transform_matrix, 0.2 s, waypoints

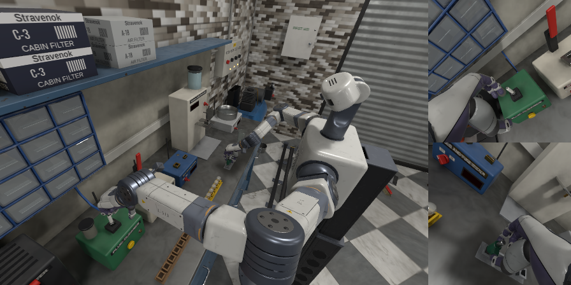R 469 -188 64, 5 0 -100, 100 0 5, 14, tips 15 27 124, 15 68 125, 6 44 65, -9 40 58, -21 40 52. L 611 484 288, 5 0 -100, -100 0 -5, 51, tips 15 -14 125, 24 -80 125, 6 -80 125, -10 -40 66, -22 -39 60. Camera 218 728 848, 30 -76 -57, -91 -41 7
right matrix: 0.000 0.999 0.045 0.469 1.000 0.000 0.000 -0.188 0.000 0.045 -0.999 0.064; gripper: 0.014; thumb: 0.015 0.027 0.124; index: 0.015 0.068 0.125; middle: 0.006 0.044 0.065; ring: -0.009 0.040 0.058; little: -0.021 0.040 0.052
left matrix: -0.001 -0.999 0.047 0.611 -1.000 0.001 0.004 0.484 -0.004 -0.047 -0.999 0.288; gripper: 0.051; thumb: 0.015 -0.014 0.125; index: 0.024 -0.080 0.125; middle: 0.006 -0.080 0.125; ring: -0.010 -0.040 0.066; little: -0.022 -0.039 0.060

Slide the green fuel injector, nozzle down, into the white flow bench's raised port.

right matrix: 0.000 0.999 0.046 0.482 1.000 0.000 0.000 -0.193 0.000 0.046 -0.999 0.134; gripper: 0.000; thumb: 0.017 0.043 0.119; index: 0.017 0.053 0.121; middle: 0.006 0.045 0.063; ring: -0.010 0.041 0.057
left matrix: -0.002 -0.999 0.038 0.611 -1.000 0.002 0.004 0.485 -0.004 -0.038 -0.999 0.288; ring: -0.010 -0.040 0.065; little: -0.021 -0.038 0.059
